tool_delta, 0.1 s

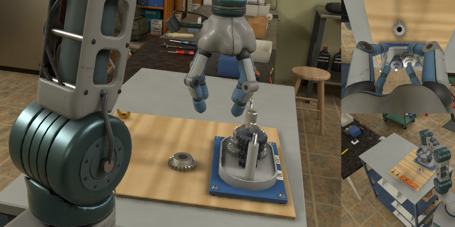R 107 273 727, 1 100 0, 80 0 60, 72, tips 0 -45 157, 45 0 157, 0 45 157, -46 0 158. Base. Camera 436, 2 39 92, 100 -5 0

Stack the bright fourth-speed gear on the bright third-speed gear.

R534471528501500500501t500500500i501500500m500501500r501500500 B500500500
